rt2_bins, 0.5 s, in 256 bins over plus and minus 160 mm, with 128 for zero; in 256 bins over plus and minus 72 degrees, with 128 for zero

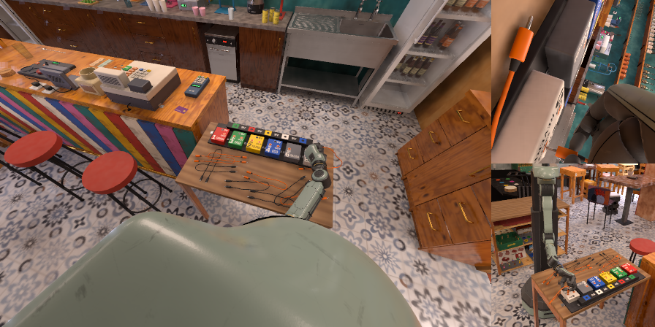R 795 56 84, 92 -22 -34, 25 97 6, 0, tips 23 42 129, 25 67 131, 8 54 78, -14 51 69. Base. Head 38 57. Camera 86 43 817, 44 34 -83, 61 -79 0

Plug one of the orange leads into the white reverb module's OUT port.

0 128 127 124 128 128 128 255 128 128 128 128 128 128 128 128 128 128 128 128 128 128 128 128 128
